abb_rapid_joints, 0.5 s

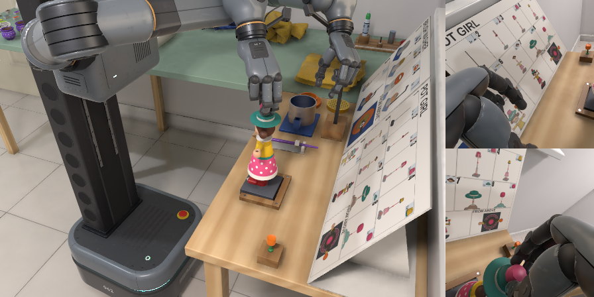R joints 107 54 -87 113 82 -102 126, 565 -92 242, 0 0 -100, 64 -77 0, 18, tips 16 30 123, 25 64 125, 6 63 124, -14 42 56. L joints 65 62 -49 92 103 -63 11, 641 133 190, -23 -31 -92, -81 59 0, 30, tips 17 -14 124, 26 -78 125, 6 -44 75, -13 -41 66. Torso joints 513. Base. Camera 836 -779 680, -39 70 -60, 88 47 -3
T_ROB_R: MoveAbsJ [106.7,54.4,-87.0,112.8,81.9,-102.4,126.2], vmax, fine, tool0;
T_ROB_R: g_MoveTo 17.6;
T_ROB_R: Set_thumb [15.8,29.6,123.2];
T_ROB_R: Set_index [25.1,64.5,124.6];
T_ROB_R: Set_middle [5.6,62.8,124.4];
T_ROB_R: Set_ring [-13.5,42.4,56.4];
T_ROB_L: MoveAbsJ [65.4,62.4,-48.9,92.0,102.8,-62.5,10.5], vmax, fine, tool0;
T_ROB_L: g_MoveTo 29.9;
T_ROB_L: Set_thumb [16.5,-14.5,123.5];
T_ROB_L: Set_index [26.4,-78.2,125.1];
T_ROB_L: Set_middle [5.6,-43.6,74.7];
T_ROB_L: Set_ring [-13.1,-40.5,66.2];
Set_torso [513.0];
Set_base [0.0,0.0,0.0];

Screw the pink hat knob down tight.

T_ROB_R: MoveAbsJ [110.5,50.8,-90.4,108.3,87.9,-105.2,134.2], vmax, fine, tool0;
T_ROB_R: g_MoveTo 26.4;
T_ROB_R: Set_thumb [16.3,24.2,123.5];
T_ROB_R: Set_index [25.3,69.8,124.7];
T_ROB_R: Set_middle [5.6,68.8,124.4];
T_ROB_R: Set_ring [-13.5,41.9,57.8];
T_ROB_L: MoveAbsJ [65.4,62.4,-48.8,92.0,102.9,-62.5,10.5], vmax, fine, tool0;
T_ROB_L: g_MoveTo 30.5;
T_ROB_L: Set_thumb [16.6,-14.4,123.5];
T_ROB_L: Set_index [26.5,-78.2,125.0];
T_ROB_L: Set_middle [5.6,-43.6,74.8];
T_ROB_L: Set_ring [-13.2,-40.5,66.3];
Set_base [0.2,0.0,0.0];
